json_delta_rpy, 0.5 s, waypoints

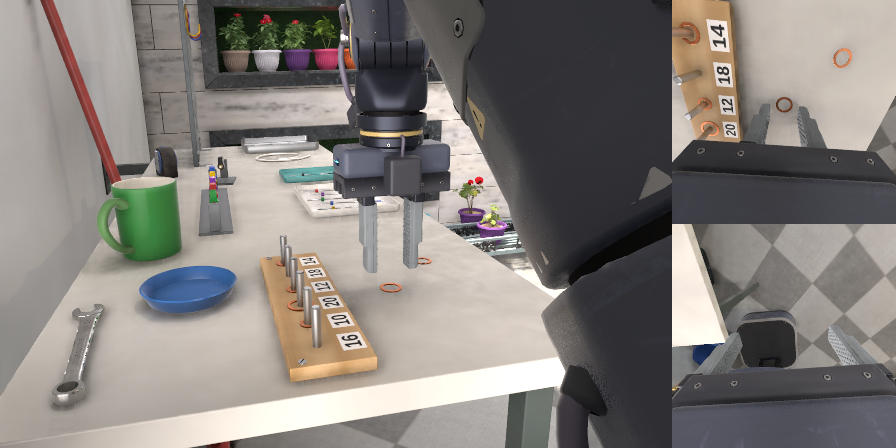R 476 -172 978, 0 0 -100, 0 -100 0, 110. L 554 153 835, 0 0 -100, 0 -100 0, 34. Camera 44 326 1030, 94 -21 -28, -22 -97 -2

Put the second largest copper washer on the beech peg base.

{"right": {"position": {"x": 0.2, "y": -0.2, "z": -0.2}}, "left": {"position": {"x": -0.2, "y": -0.2, "z": -24.9}, "rotation": {"roll": -0.1, "pitch": -0.2, "yaw": -0.1}}}
